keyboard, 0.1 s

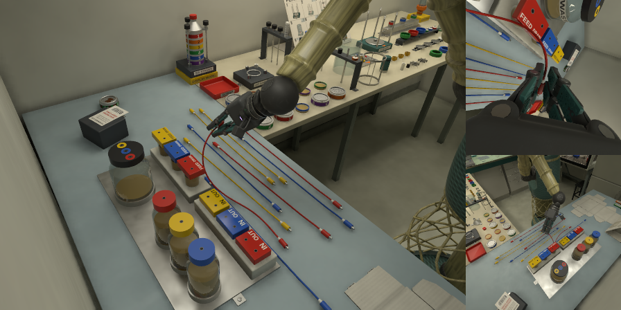R -34 537 792, -62 66 43, -57 -75 33, 11. Camera 737, 1 63 78, 100 -1 0

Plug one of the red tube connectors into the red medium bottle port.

> d7 r12 s16 k4 e1 j5 x11
